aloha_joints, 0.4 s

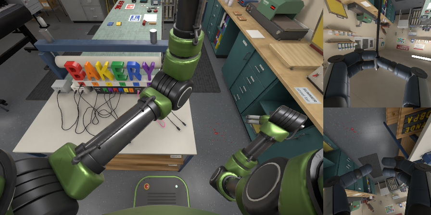R joints 43 7 135 -11 -104 -120, 423 -487 162, 49 11 -86, 11 98 19, 18, tips 0 -18 130, 12 17 130, -12 17 130. L joints -42 81 100 -51 -100 -99, 608 -109 770, 83 -52 -21, 53 85 0, 2, tips 0 9 125, 12 -10 130, -12 -10 131. Torso joints 572. Base. Head 0 55. Camera 106 -3 747, 57 0 -82, 0 -100 0
[-0.733, 1.420, 1.747, -0.890, -1.749, -1.727, 0.01, 0.000, 0.009, 0.125, 0.012, -0.010, 0.130, -0.012, -0.010, 0.131, 0.747, 0.116, 2.350, -0.192, -1.811, -2.094, 0.14, 0.000, -0.018, 0.130, 0.012, 0.017, 0.130, -0.012, 0.017, 0.130, 0.572, 0.000, 0.000, 0.000, -0.001, 0.960]

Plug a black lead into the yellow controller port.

[-0.680, 1.387, 1.896, -0.850, -1.762, -1.815, 0.00, 0.000, -0.007, 0.114, 0.012, 0.005, 0.120, -0.012, 0.008, 0.119, 0.747, 0.116, 2.350, -0.193, -1.811, -2.094, 0.14, 0.000, -0.018, 0.129, 0.012, 0.018, 0.130, -0.012, 0.018, 0.130, 0.572, 0.000, 0.000, 0.000, -0.001, 0.960]
